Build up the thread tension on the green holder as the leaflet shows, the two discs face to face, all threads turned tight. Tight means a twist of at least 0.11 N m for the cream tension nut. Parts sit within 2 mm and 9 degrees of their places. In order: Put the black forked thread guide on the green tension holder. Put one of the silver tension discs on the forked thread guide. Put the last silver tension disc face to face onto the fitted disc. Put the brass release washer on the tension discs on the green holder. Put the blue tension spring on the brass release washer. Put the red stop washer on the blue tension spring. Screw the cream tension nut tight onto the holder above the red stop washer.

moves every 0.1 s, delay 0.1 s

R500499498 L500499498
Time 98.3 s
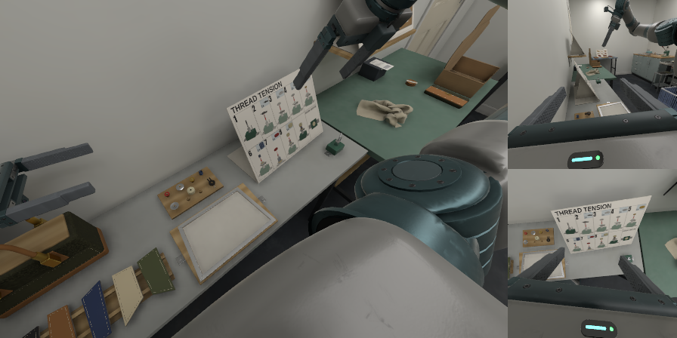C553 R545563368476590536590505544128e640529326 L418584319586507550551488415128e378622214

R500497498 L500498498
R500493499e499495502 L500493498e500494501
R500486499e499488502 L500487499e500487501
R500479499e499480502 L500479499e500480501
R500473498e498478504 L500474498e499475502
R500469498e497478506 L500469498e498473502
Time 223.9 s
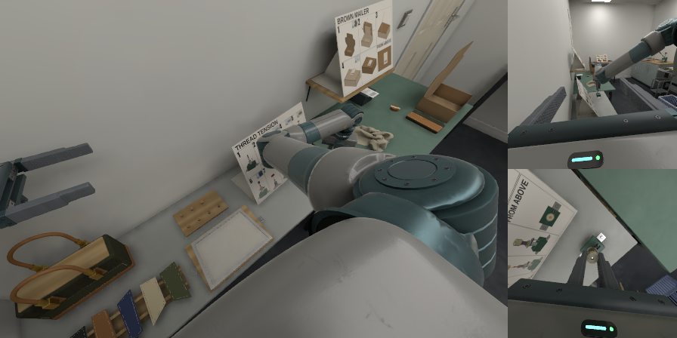C553 R593685402500600500596500472027e522612355 L419583318586507550551488415128e378622213

R500499499
hold
R500499498501488500500e502508494
R501499499501467500500
R501499498500448500500
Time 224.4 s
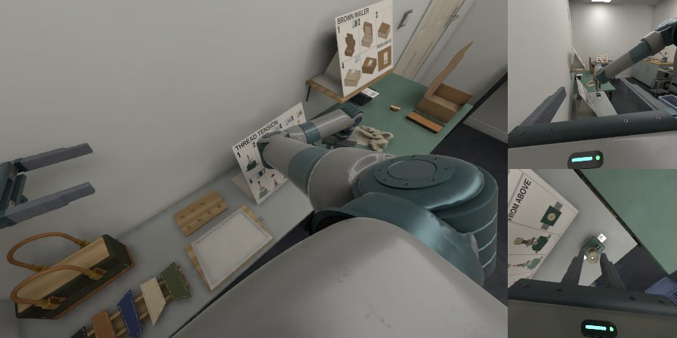C553 R593685402500600500598500479037e522612355 L419584318586507550551488415128e378622213

R500499499500439500500
R500499499500437500500
R500499499500436501500
R500499499500436501500e521525480
R500499499500436501500
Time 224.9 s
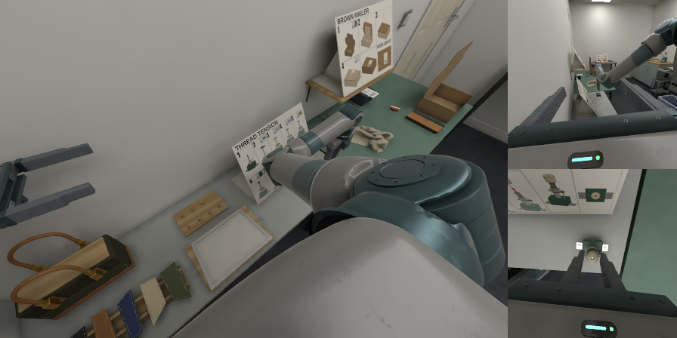C553 R593685402500600500576500566037e527623348 L419584318586507550551488415128e379622213

R500499499500436500500
R500499499500436500500
R500499499500437501500
R500499499500437501500
R501499499500437501500
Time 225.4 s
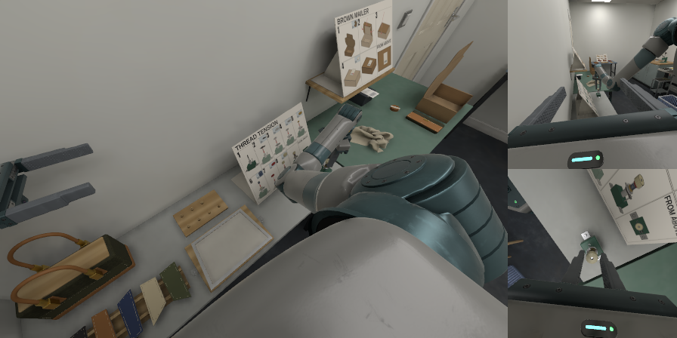C553 R592685402501600499487501599037e538633339 L418584318586507550551488415128e378622213

R500500499500436501500
R500499499500436501500
R500499499500436501500
R500499499500448501500
R500499498500469501500
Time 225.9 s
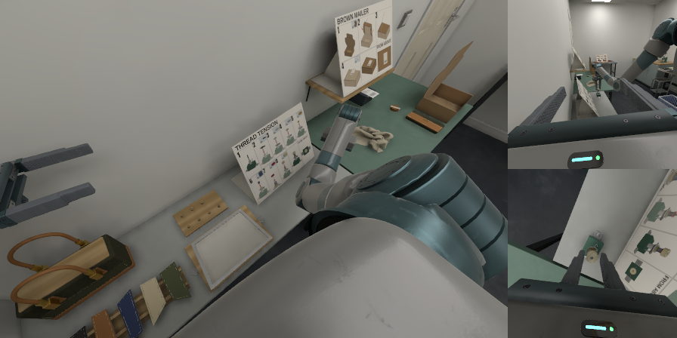C553 R592685402501600499411501545037e553640330 L418584318586507550551488415128e378622213

R500499499
hold
R500499499501500500463
R500499499
hold
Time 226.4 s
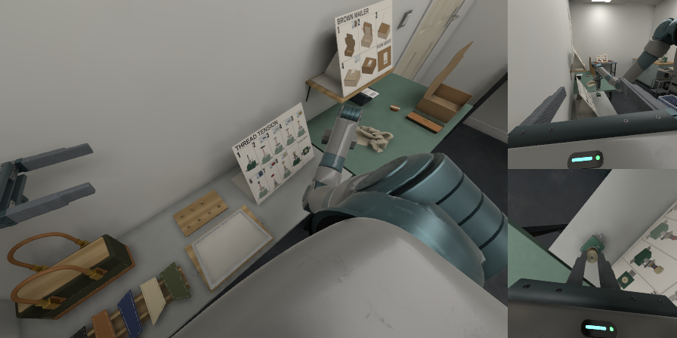C553 R593685402500600500404500528024e558640328 L418584318586507550551488415128e378622213

hold
R500499499500512500500
R500499499501533500500
R500499499501551500500
R500499499501561500500
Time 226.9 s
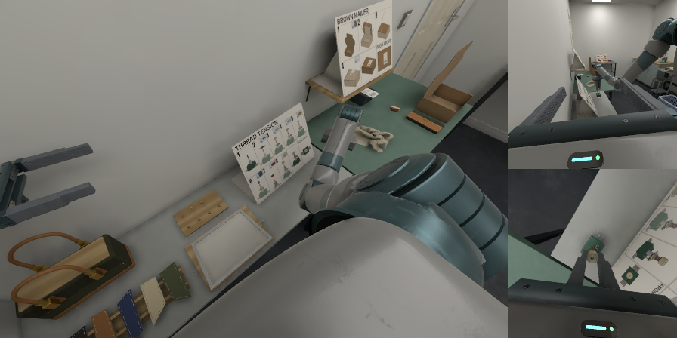C553 R592685402500600500413501549024e556640329 L418584318586507550551488415128e378622213

R499499499501563500500
R499499499501564500500
R499499499501563500500
R499499499501563500500
R499499500501563500500
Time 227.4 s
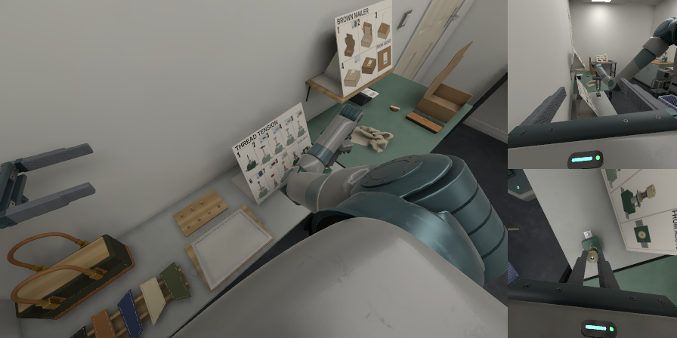C553 R593685402500600499490501599024e541634337 L418584318586507550551488415128e378622213

R500499500501564500500
R500499500501564500500
R500499500501564500500
R500499500501563499500e479477518
R500499500501563499500
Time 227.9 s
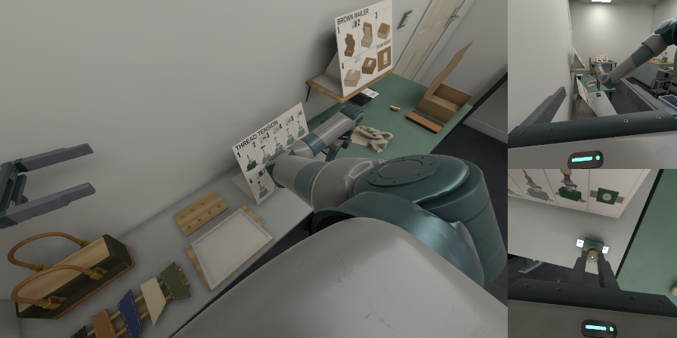C553 R593685402499600499576501565024e530624347 L418584318586507550551488415128e379622213

R500499500501564499500
R500499500500564499500
R500499500500553499500
R500499500500533499500
hold
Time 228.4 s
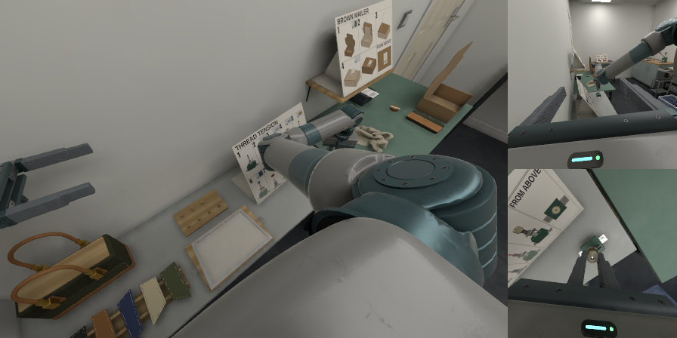C553 R593685402500600500598500483024e523614355 L418584318586507550551488415128e379622213

hold
hold
R500499500500502500526
hold
hold
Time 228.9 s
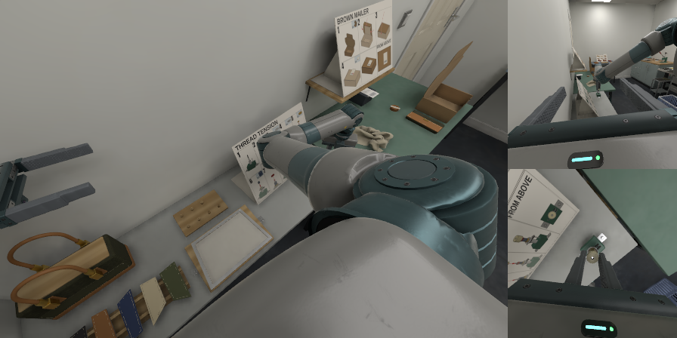C553 R592685402499600500597501476045e522612355 L418584318586507550551488415128e378622213

R501499499500501499500
R501497499
R501492498
R500485498
R499474496500498500500
